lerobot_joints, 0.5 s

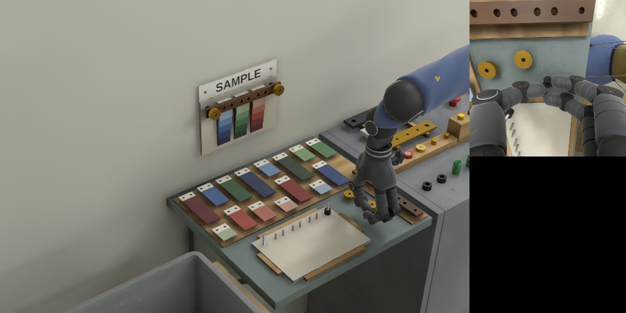R joints 146 38 -124 132 -65 33 10, 544 -184 28, 0 0 -100, -98 20 0, 2, tips 0 -15 159, 15 15 161, -15 4 159. Torso joints 430. Base. Camera -318 1038 1225, 61 -55 -57, -67 -74 0
{"j1.pos": 145.8, "j2.pos": 38.4, "j3.pos": -124.1, "j4.pos": 132.3, "j5.pos": -64.9, "j6.pos": 33.4, "j7.pos": 10.0, "grip.pos": 2, "thumb_x.pos": 0.0, "thumb_y.pos": -15.3, "thumb_z.pos": 158.8, "index_x.pos": 15.2, "index_y.pos": 14.6, "index_z.pos": 160.9, "middle_x.pos": -15.2, "middle_y.pos": 4.3, "middle_z.pos": 158.6, "t1.pos": 429.9, "forward.pos": 0.0, "left.pos": 0.0, "turn_left.pos": 0.0}

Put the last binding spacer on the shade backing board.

{"j1.pos": 144.4, "j2.pos": 29.9, "j3.pos": -120.1, "j4.pos": 124.6, "j5.pos": -63.8, "j6.pos": 37.7, "j7.pos": 12.6, "grip.pos": 0, "thumb_x.pos": 0.0, "thumb_y.pos": -12.3, "thumb_z.pos": 156.9, "index_x.pos": 15.2, "index_y.pos": 9.4, "index_z.pos": 158.6, "middle_x.pos": -15.2, "middle_y.pos": 4.9, "middle_z.pos": 158.6, "t1.pos": 429.0, "forward.pos": -0.1, "left.pos": 0.0, "turn_left.pos": 0.0}
